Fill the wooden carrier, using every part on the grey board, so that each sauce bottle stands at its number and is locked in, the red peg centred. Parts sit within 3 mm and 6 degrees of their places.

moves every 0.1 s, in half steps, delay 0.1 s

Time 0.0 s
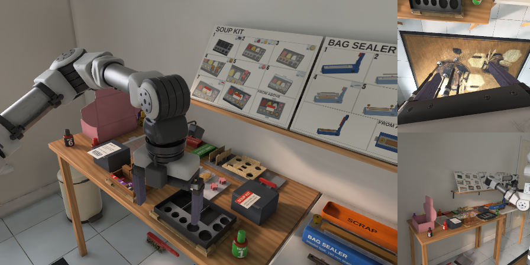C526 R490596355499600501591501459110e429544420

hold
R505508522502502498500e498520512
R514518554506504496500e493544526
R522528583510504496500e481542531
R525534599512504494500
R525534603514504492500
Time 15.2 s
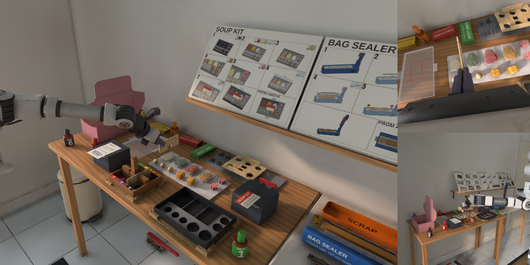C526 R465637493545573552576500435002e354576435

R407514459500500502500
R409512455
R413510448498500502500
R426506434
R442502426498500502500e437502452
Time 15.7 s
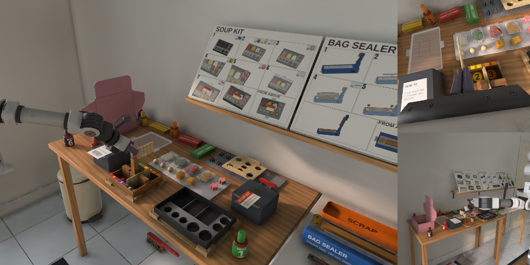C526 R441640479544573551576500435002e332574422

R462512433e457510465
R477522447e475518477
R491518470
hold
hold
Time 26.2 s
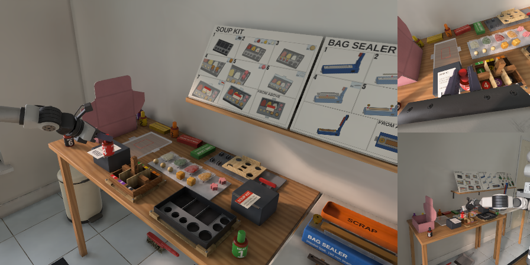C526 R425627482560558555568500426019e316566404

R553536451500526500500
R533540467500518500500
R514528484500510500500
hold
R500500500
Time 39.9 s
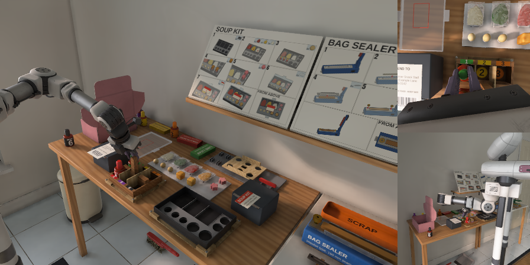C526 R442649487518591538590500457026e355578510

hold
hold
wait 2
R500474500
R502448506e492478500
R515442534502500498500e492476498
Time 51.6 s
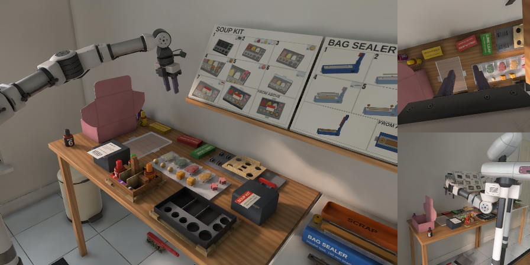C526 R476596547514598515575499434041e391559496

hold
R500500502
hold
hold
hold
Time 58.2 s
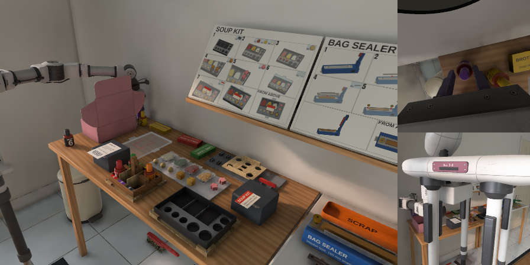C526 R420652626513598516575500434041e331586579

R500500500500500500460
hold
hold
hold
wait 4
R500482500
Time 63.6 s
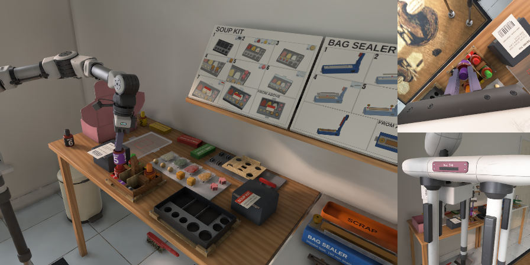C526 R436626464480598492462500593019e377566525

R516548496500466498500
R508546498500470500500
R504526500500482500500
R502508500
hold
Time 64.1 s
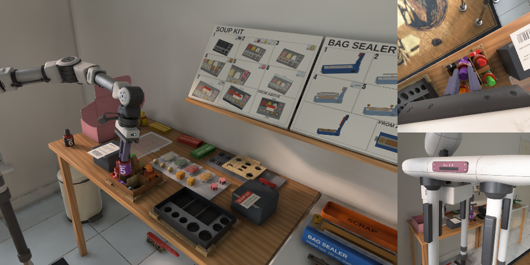C526 R438635463483598489444500583019e377570525

R498500500
hold
R500500502
R506502506
R510504512
R508510510
R506516506
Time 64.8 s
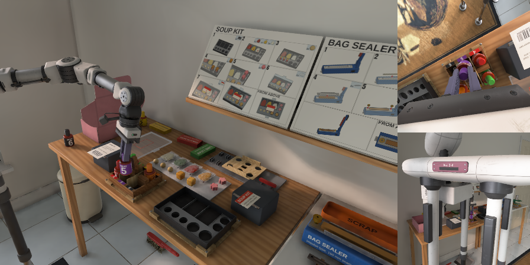C526 R439636465483598489444500583019e377571525

R504530502
R502540502
R500544500
R500542500
R500532500
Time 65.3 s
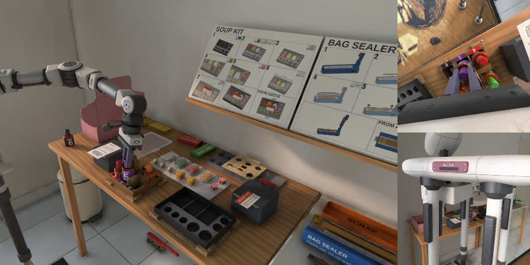C526 R440645465482598488444500583019e378576525

R500520500
R500508500
R500502500500500500511
hold
R500500500
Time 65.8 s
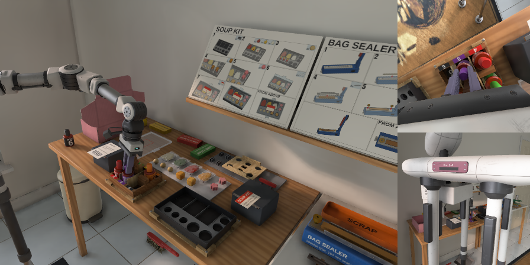C526 R440649466482598489444500583020e378578525

hold
hold
hold
R500474500
R500444504500498500500
R497420518498486502500
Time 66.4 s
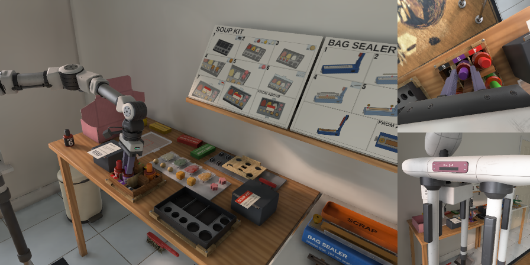C526 R440646466483598488444500583030e378575525

R493412536496474504500
R490418556496466504500
R488432572498464504500
R488444582498464504500
R488452588496464504500
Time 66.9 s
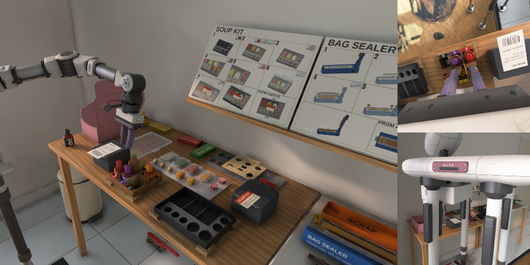C526 R438625479485597482424500565030e369564540

R487456590496462504500
R489460594496462502511
R491462594496464502500
R491462596496464504500
R493464598496464504500
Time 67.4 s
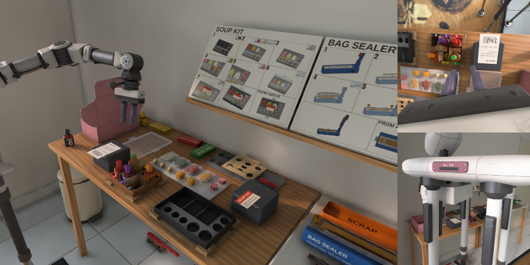C526 R435613504491596473406500535038e356558557

R493464598496464502500
R497464598496464500500
R499464598494464500500
R501466600492464502500
R503466600492462502500
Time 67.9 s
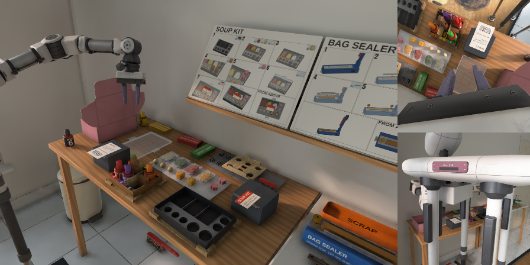C526 R433604531500594467400500501041e344555566

R505466600492464500500
R505466602492464498500
R507466602492464498500
R509468602492464496500
R507470604490464496500
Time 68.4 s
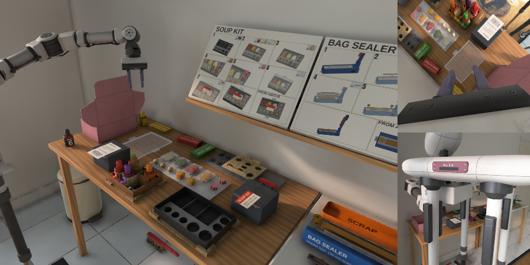C526 R435594559513591462406500467041e338554570

R505472604488464496500
R501478604488466494500
R497486604488468492500
R489496604486468490500
R481510598486470486500
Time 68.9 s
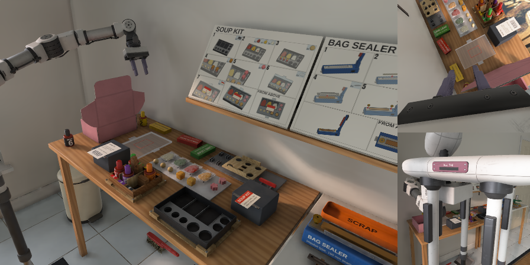C526 R435589587532586459421499438041e336557572

R470536583484476484500
R462560565484484484500
R467582545486490486500
R475596529490494490500
R483604520494496494500
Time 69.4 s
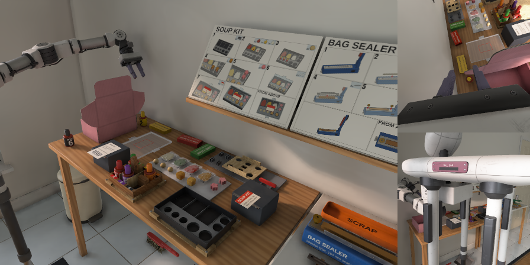C526 R427603605550574455433500426041e321571582

R490606514496498496500
R494606510498498498500
R496606508498498498500
R496604504
R498594504
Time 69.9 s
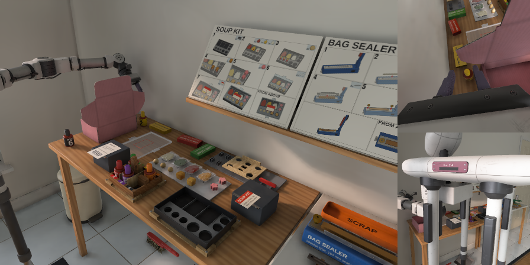C526 R424632608553571453434500425041e318587584

R500556502
R500518500
hold
hold
R508514492
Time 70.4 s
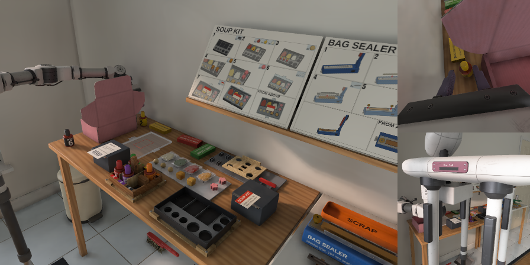C526 R424642608553571454434500425041e319591583

R519526483
R525536477
R523536479
R518528485
R510518490
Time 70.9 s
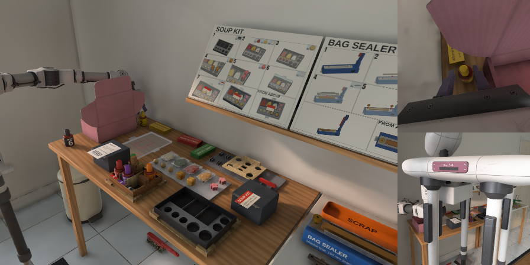C526 R429650603553571453434500425041e323595581

R504508496
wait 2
R500498500500500500460
R500498500500500500460
R500500500500500500460
hold
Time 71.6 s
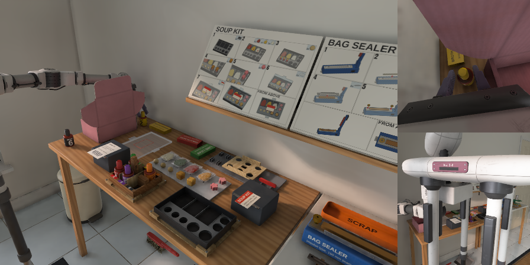C526 R430651602553571454434500425033e323596581

R500500500500500500474
hold
hold
hold
R488482514
R473460523
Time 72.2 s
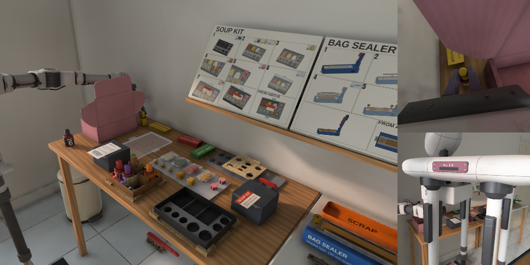C526 R429650603553571453434500425019e323595581

R465432521500504500500
R466414507500508500500
R464404499500510500500
R462404489500514500500
R455412477500518500500
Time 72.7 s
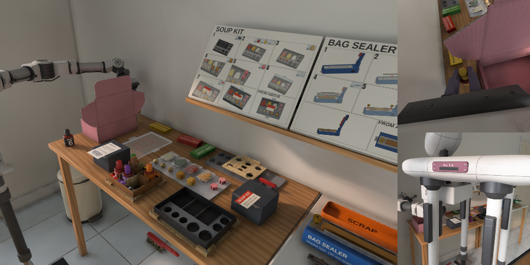C526 R419628605550571450429500429019e314584585

R449420463500522500500
R443426448498526500500
R440432442498528500500
R438438438500528500500
R436442434500528500500
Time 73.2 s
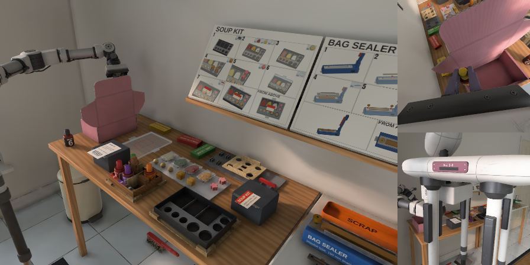C526 R404608592537571440415500447019e301574587

R436444432500530500500
R436448432498530500500
R436448430498530500500
R434450430500532500500
R434450430500532500500
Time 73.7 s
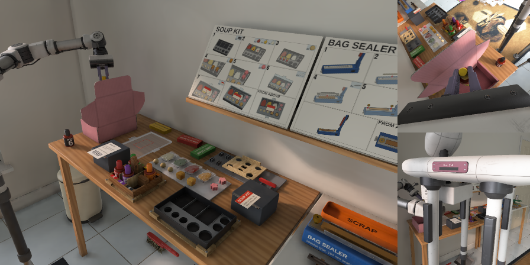C526 R386594573520571433404500472019e290567586

R436450430498530500500e472488497
R436450430498530500500e478490497
R436450430500530500500
R438450428500530502500
R442452428498528502500
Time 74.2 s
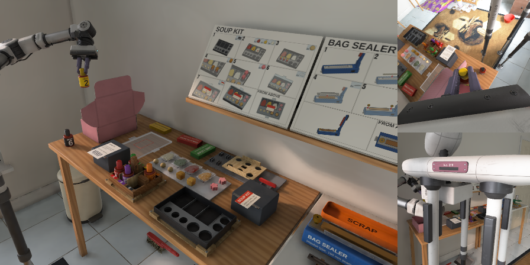C526 R369580555500572430400500499019e283562585

R452460435498524500500
R466470445498518500500
R481484465498510500500
R494494488
hold
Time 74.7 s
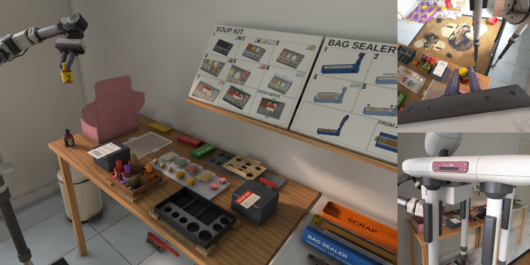C526 R361573543491571430401500513019e281560584

hold
hold
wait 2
B499497500
B496492500
B494487500
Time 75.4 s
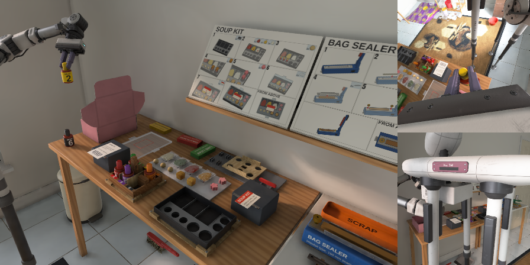C526 R362574542491571430401500513019e282560583

B492483500
B490480500
B489477501
B487473501
B485469500
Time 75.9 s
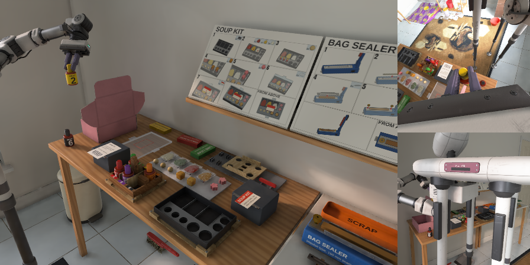C526 R372573534491571430401500512019e291560575

B484466500
B483464500
B482462500
B481460500
B480458501
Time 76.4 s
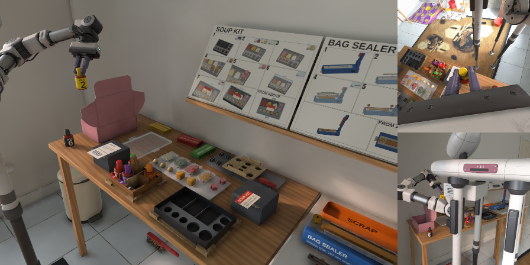C526 R389573519491571430401500513019e308560560

B479457501
B479457500
B479456500
B479456501
B479456501
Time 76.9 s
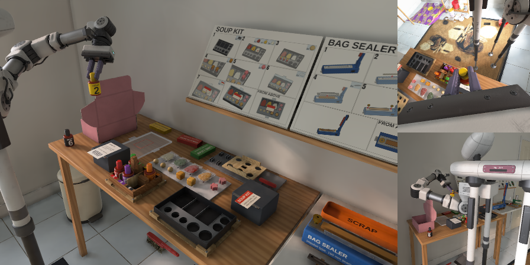C526 R408574502491571430401500512019e327560543

B480457500
B481458500
B481460500
B482462501
B483465501
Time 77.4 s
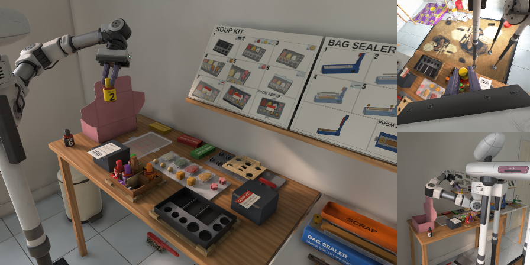C526 R427573486491571430401500512019e346560526

B484467500
B485470500
B487473500
B489477500
B491481500
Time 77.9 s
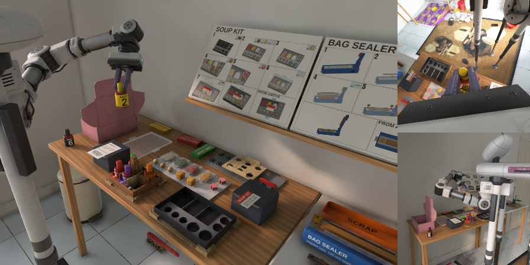C526 R440573474491571430401500512019e359560515

B493484500
B494488500
B496492500
hold
hold
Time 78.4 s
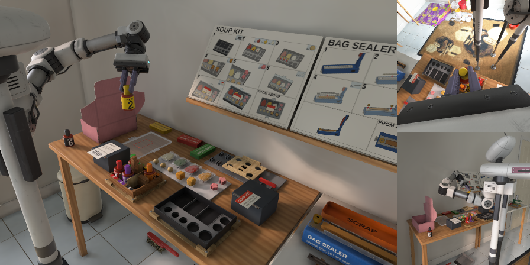C526 R445573470491571430401500512019e364560511

hold
hold
hold
R508532508500504500500
R516564516500508500500
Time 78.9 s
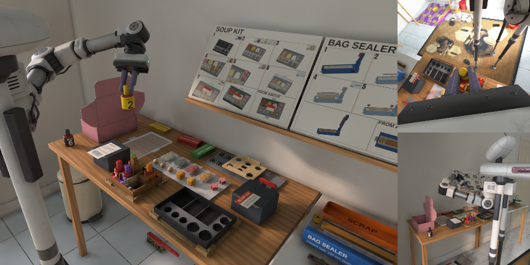C526 R445576471491571430401500513019e364561511

R523586521500510500500
R525594523500510500500
R523600523502514500500
R519602523502516500500
R515602518500518498500e528538505
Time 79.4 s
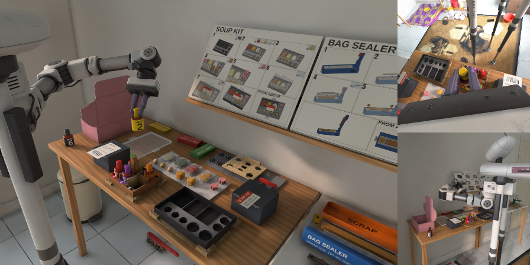C526 R451602477482571431403500525019e372574514

R512604514500520498500e528520501
R506604506502518500500e524528503
R502602500502514500500
R498592496502514500500
R496578498500514500500
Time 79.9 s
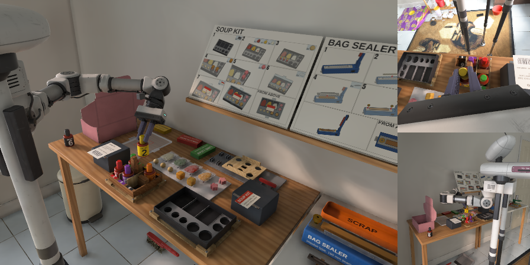C526 R452629478471570435409500541019e378584514

R500542500
hold
hold
hold
R494500494
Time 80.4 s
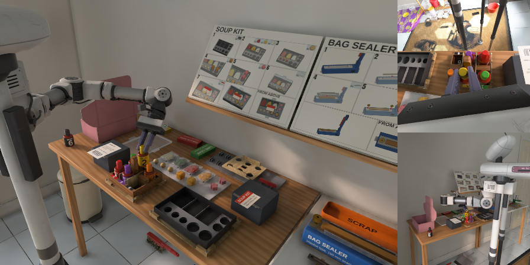C526 R452635478469570436410500544019e380587514

R488502488
R490506490
R496514494
R498528498
R498540500
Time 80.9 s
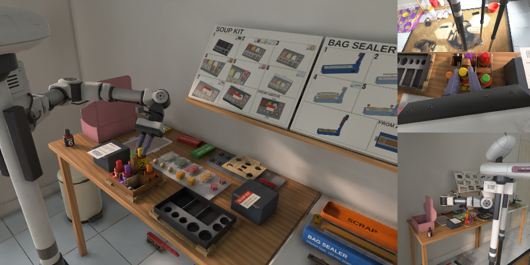C526 R450638475469570436410500544019e378589514

R500544500
R500542500
R500532500
R500520500
R500510500
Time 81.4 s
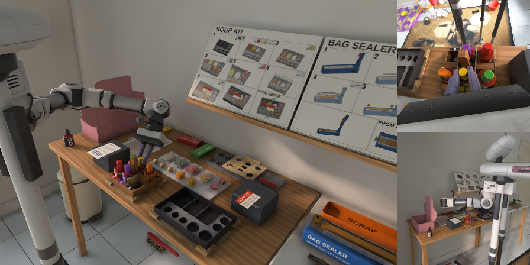C526 R450648475469570436410500544019e378593514

R500504500500500500511
hold
hold
hold
hold
hold
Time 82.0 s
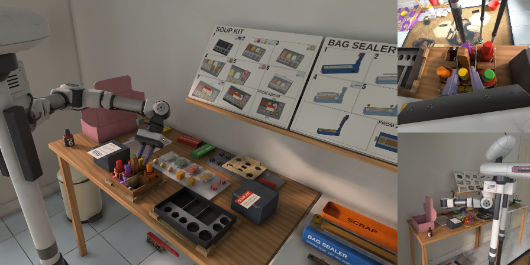C526 R450648475469570436410500544030e378594514

hold
hold
R500472500
R498444502
R482426511506502498500
R463420521510502494500
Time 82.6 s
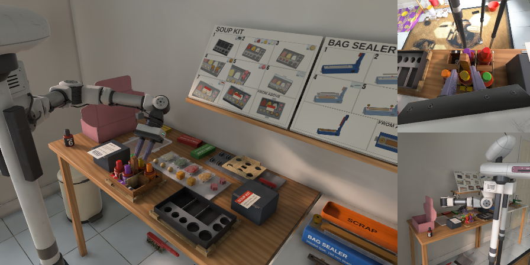C526 R448638476469572437410500544030e376588514

R443430534514504492500
R429446544518504491500e420422492
R421462550520504491500e406424483
R415472552522506491511e403446477
R411480551522506489500e401436465
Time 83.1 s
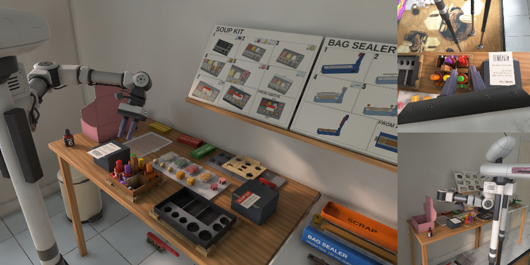C526 R429624488474584452412500547030e354570511

R409490549520508489500e397440457
R407496547520508489500e399470453
R407500545520508489500
R405504545518508489500
R405506543518510491500
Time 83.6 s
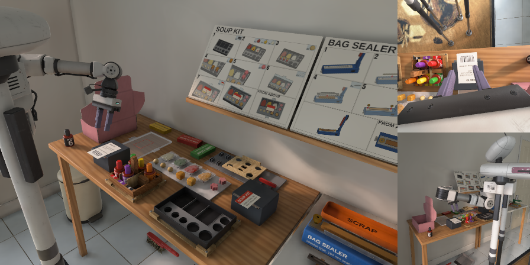C526 R404623501482594470415501553041e326562497

R405510543518510491500
R405512543518508489500
R407514543518508489500
R407514543516510488500
R409516547516510488500
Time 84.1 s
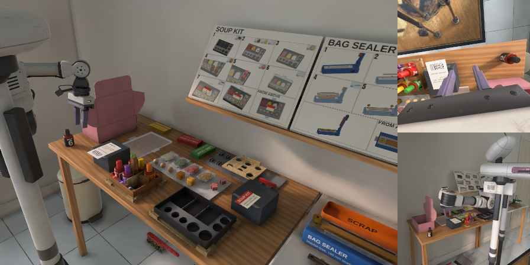C526 R378626512491599487421500561041e303567477

R411518551516508488500
R416522556514506490500
R422526564512506492500
R438534574508504494500
R456540581504502496500
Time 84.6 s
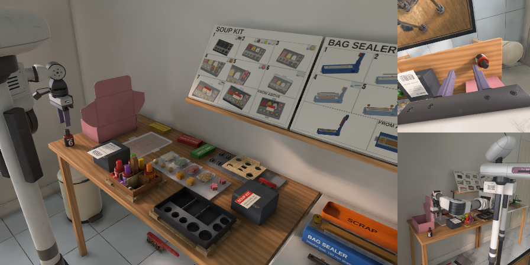C526 R356633528500600499424500565041e294575464

R472544571
R482542554
R493526530
R500508510
hold
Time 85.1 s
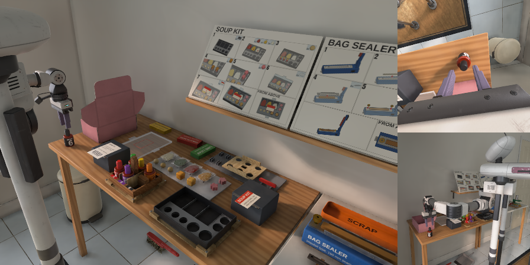C526 R352641540500600499425501566041e296580469

hold
hold
hold
R502500500
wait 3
R500512498
R500526498
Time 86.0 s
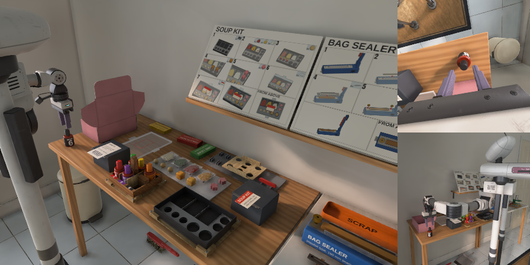C526 R352642540500600500425500566041e296580469

R498538498
R500544500
R500536500e502526502
R500522500
R498510500
